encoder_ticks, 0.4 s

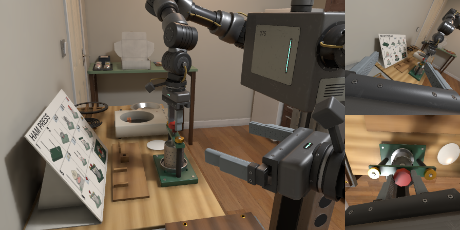R joints 111 5 -117 112 -60 10 6, 442 -55 1018, 0 0 -100, 16 -99 0, 41. L joints 10 64 15 97 -59 44 -122, 497 419 1179, 45 -89 -7, -89 -45 9, 110. Torso joints 807. Camera 716 763 1364, -29 -89 -34, -95 30 2
3306,2105,720,3325,1368,2161,2117,41,2161,2772,2218,3151,1371,2549,656,110,807

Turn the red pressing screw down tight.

3276,2121,762,3320,1323,2150,2700,33,2160,2772,2218,3150,1372,2549,655,110,807
